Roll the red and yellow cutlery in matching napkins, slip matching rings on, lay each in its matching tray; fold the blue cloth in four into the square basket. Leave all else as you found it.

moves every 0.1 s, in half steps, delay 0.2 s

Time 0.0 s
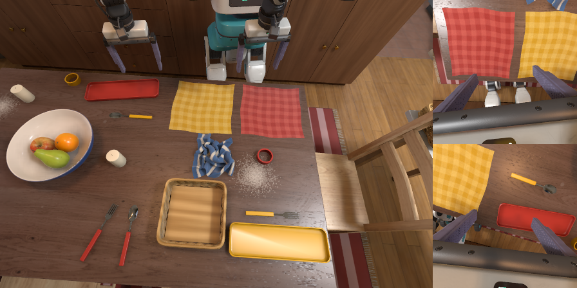C565 R430645396500600500401500487128e405586466 L539639394500600500401500486128e604584429

hold
B500500496
B500500484
B500500468
R498500502 B500500454
R498500502 L496500500 B500500444
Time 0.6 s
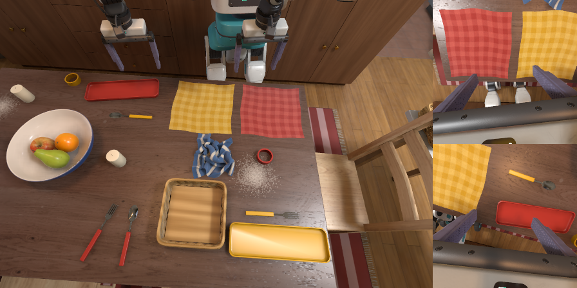C565 R427645400500600500400500490128e404586469 L536639394500600500401500490128e603584428

R498500502 B500500436
B500500432
B500500432
B500500436
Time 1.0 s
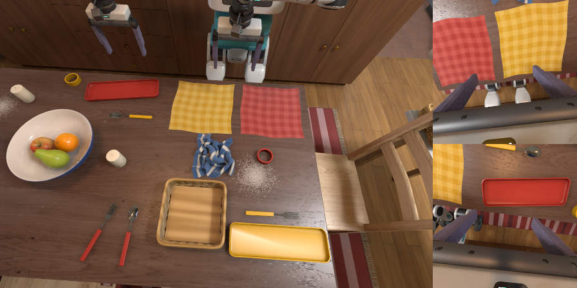C565 R409645421500600500400500508128e400586491 L515639395500600500400500508128e589584417

B500500443
B500500454
L502500500 B500500468
R502500498 B500500483
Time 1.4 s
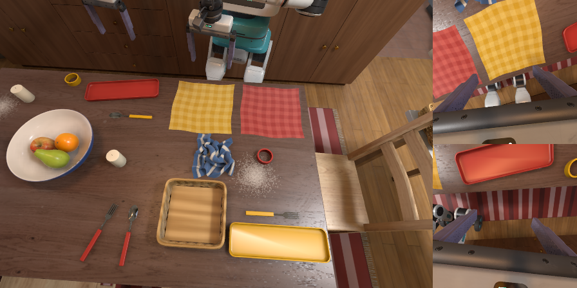C565 R396645446500600500404500527128e400586518 L495639401500600500404500527128e570584408

B504500495
R500500498 L502500498 B517500501
B531500501
B538500500
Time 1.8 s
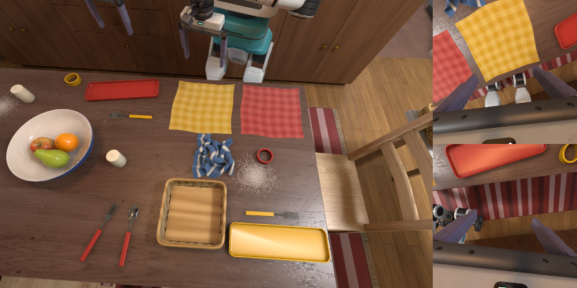C565 R393645451500600500405500531128e401586526 L490639402500600500405500531128e564584405

R500502498 B535500500
B523500500
hold
hold
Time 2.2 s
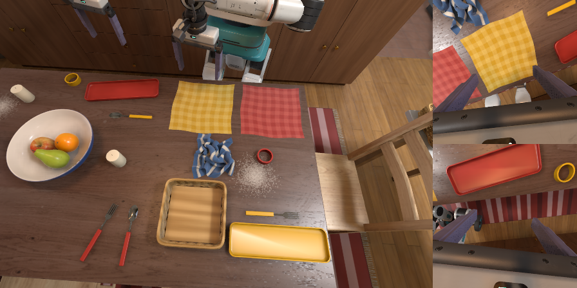C565 R388645436500600500405500531128e397586512 L485639386500600500405500531128e560584391

B499500500
B502500500
B504500500
B504500500
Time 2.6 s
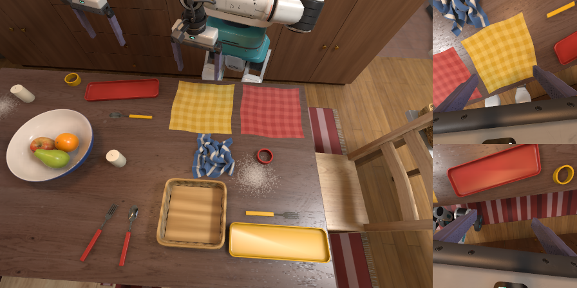C565 R388645435500600500405500531128e396585509 L485639386500600500405500531128e559584389

B505500500
B506500500
B507500500
B508500500
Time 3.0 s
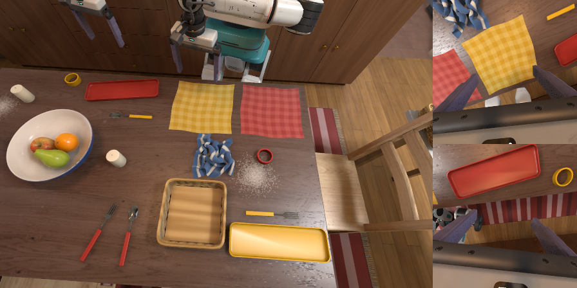C565 R387645433500600500405500531128e396586508 L485639384500600500405500531128e559584388

B508500500
B509500500
B509500500
B509500500
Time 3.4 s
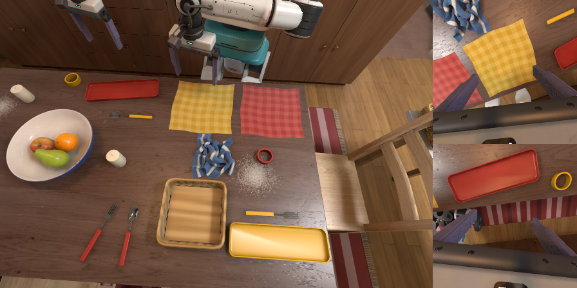C565 R386645430500600500405500531128e394586505 L483639381500600500405500531128e558584384

B510500500
B510500500
B510500500
B511500500
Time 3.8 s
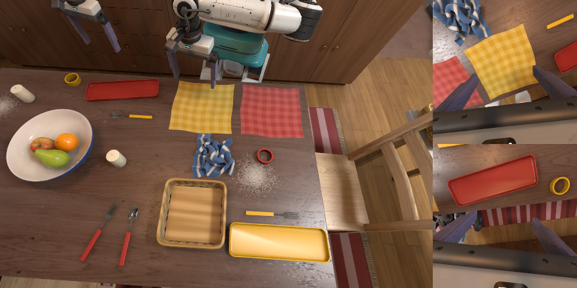C565 R385645426500600500405500531128e393586501 L482639377500600500405500531128e556584380

B511500500
B510500500
B510500500
B510500500
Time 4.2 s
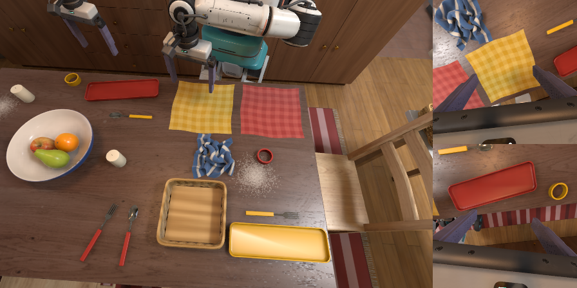C565 R383645421500600500405500531128e392586496 L481639372500600500405500531128e555584376

B510500500
B510500500
B509500500
B508500500
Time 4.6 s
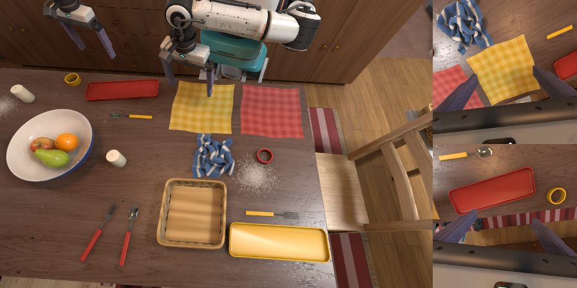C565 R382645417500600500405500531128e390586492 L479639368500600500405500531128e553584371

B508500500
B507500500
B507500500
B506500500
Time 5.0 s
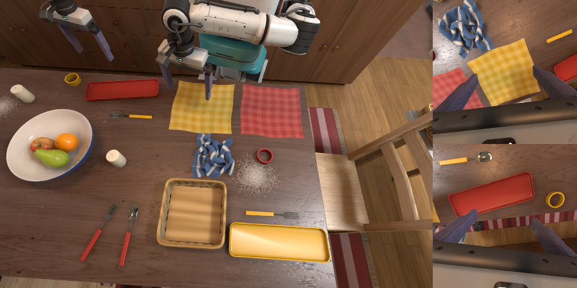C565 R381645414500600500405500531128e389586488 L478639364500600500405500531128e552584368

B505500500
B504500500
B503500500
B503500500
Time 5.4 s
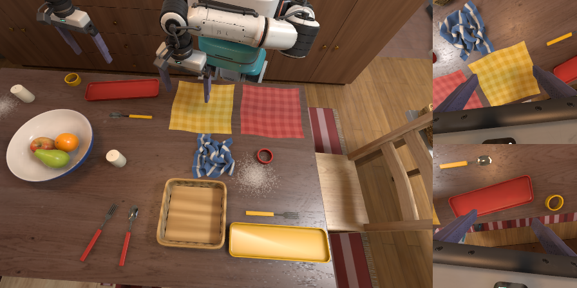C565 R380645411500600500405500531128e388586486 L477639362500600500405500531128e551584365

hold
hold
hold
hold
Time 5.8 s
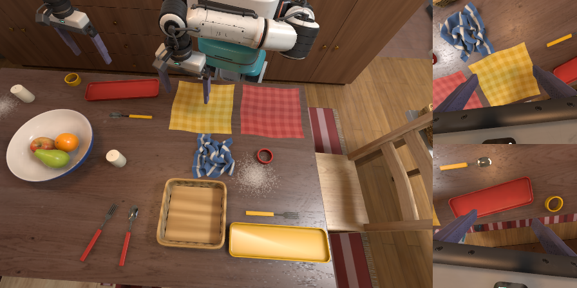C565 R380645410500600500405500531128e388586484 L477639361500600500405500531128e551584364

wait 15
B500500508
B500500523
R502500498 L502500498 B500500541
B500500553
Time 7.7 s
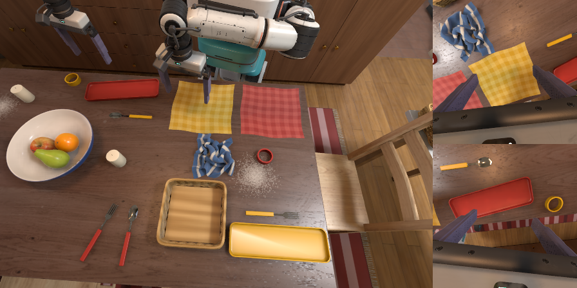C565 R380645409500600500405500531128e388586483 L478639361500600500405500530128e552584364

R502500498 B500500558
R500500498 B500500556
B500500548
B500500533
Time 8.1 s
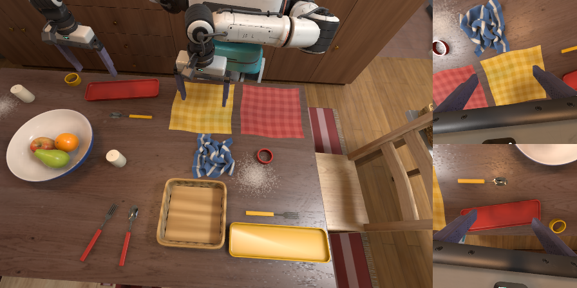C565 R390645389500600500401500516128e386585463 L494639355500600500401500515128e566584370

R498500502 B500500514
R498500504 L498500502
B500500500
B500500503
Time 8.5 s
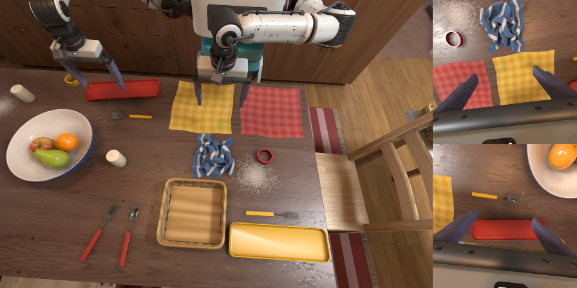C565 R399645375500600500400500505128e387585449 L505639353500600500400500505128e576584376

B500500505
B500500507
B500500508
B500500509
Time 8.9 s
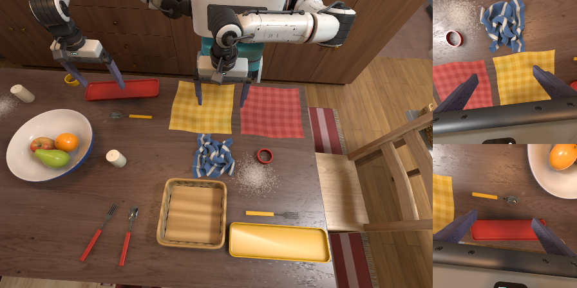C565 R399645375500600500400500505128e387586448 L506639353500600500400500504128e576584376

B500500510
B500500512
B500500513
B500500514
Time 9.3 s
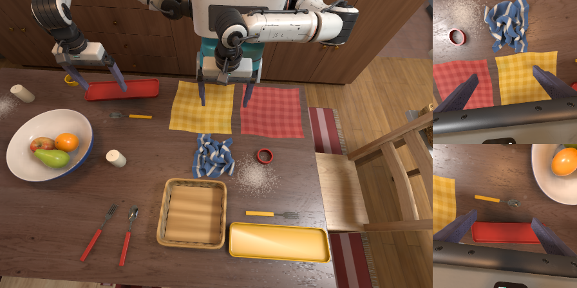C565 R402645371500600500400500502128e387586445 L509639353500600500400500501128e579584378

B500500514
B500500515
B500500516
B500500517
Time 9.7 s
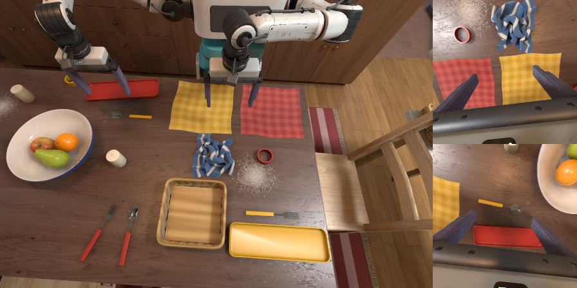C565 R406645366500600500400500498128e388586439 L514639353500600500400500497128e582584380

B500500517
B500500517
B500500517
B500500517
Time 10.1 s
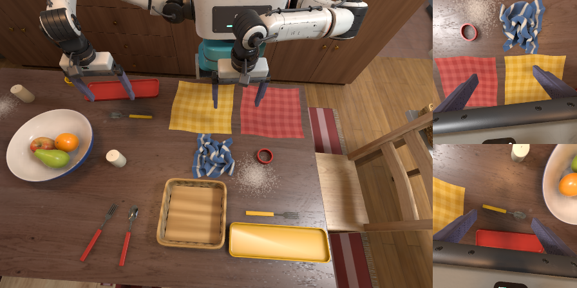C565 R411645361500600500400500492128e390586432 L519639352500600500400500492128e586584384

B500500517
B500500516
B500500516
B500500516
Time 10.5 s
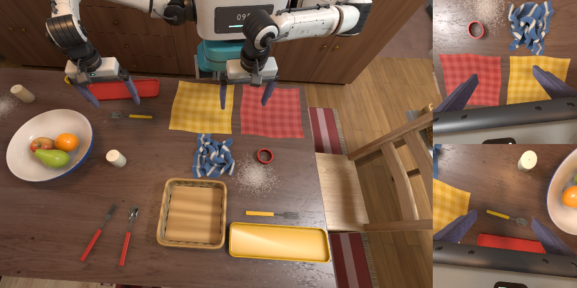C565 R416645355500600500401500487128e391585425 L525639353500600500401500487128e591584387

B500500515
B500500514
B500500514
B500500513
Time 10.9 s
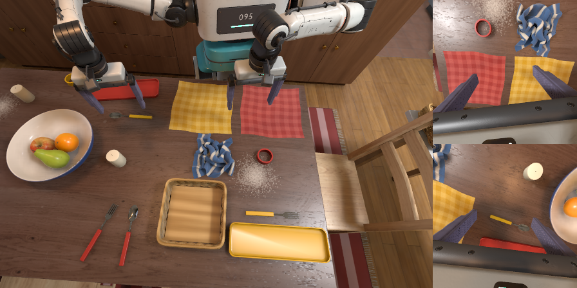C565 R422645350500600500402500482128e393585419 L531639353500600500402500482128e594584391

B500500511
B500500510
B500500509
B500500508
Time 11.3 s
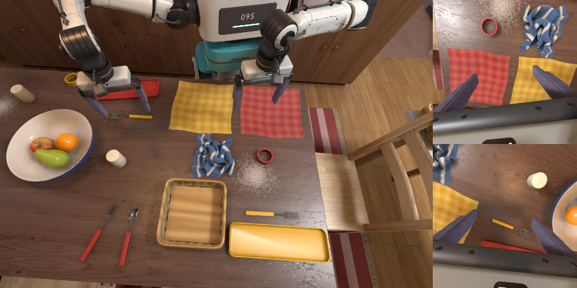C565 R426645346500600500402500478128e395585414 L535639354500600500402500478128e597584394

B500500506
B500500505
B500500504
hold
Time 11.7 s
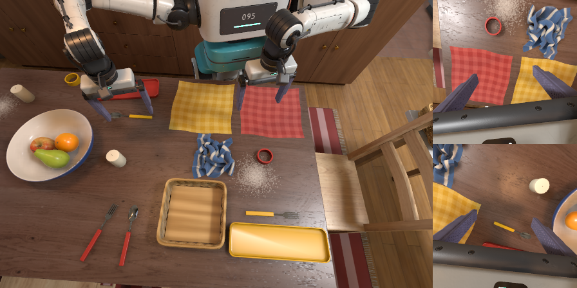C565 R429645344500600500403500476128e396586411 L538639354500600500403500475128e599584396

hold
hold
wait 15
R500502492498500500500
R501504480496502500491
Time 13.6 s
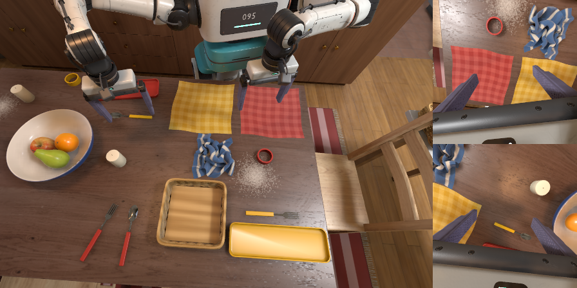C565 R430645343500600500403500475128e397586410 L538639354500600500403500475128e599584396

R501508464492504500500
R502512448488504498482
R503514434486506497500
R503516428484508499477
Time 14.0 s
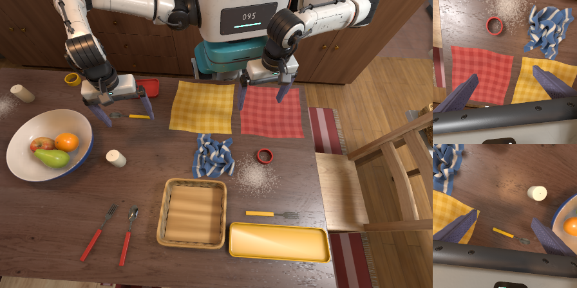C565 R430646337500600496403499477128e398584409 L538639354500600500403500475128e599584396

R503518426482506499500
R501516424482506497491
R501516424482508497500
R503516424482508497491
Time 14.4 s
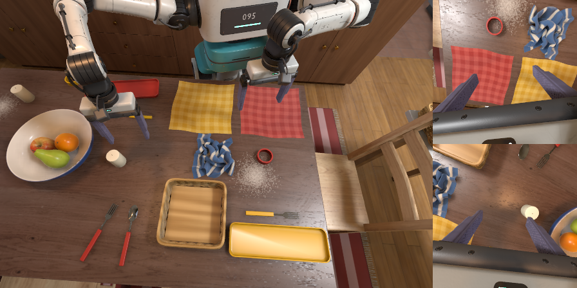C565 R431650322501599484402498482094e402582403 L538639354500600500403500475128e599584396

R503516424482506497500
R503514424482506497491
R501514424482506499500
R501516426482508499491
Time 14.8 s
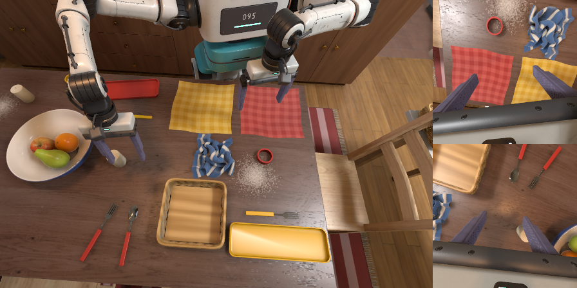C565 R431654305501596472401498488076e406582395 L538639354500600500403500475128e599584396

R503516426482508497500
R503514424482506497492
R501514424482506497500
R501514426482508497491
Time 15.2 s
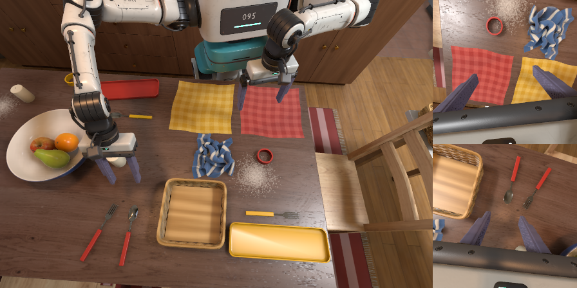C565 R431658288501592461400498494058e412583388 L538639354500600500403500475128e599584396

R501514426482508499500
R501514426482506499493
R503512432484506497500
R500510442486506497500
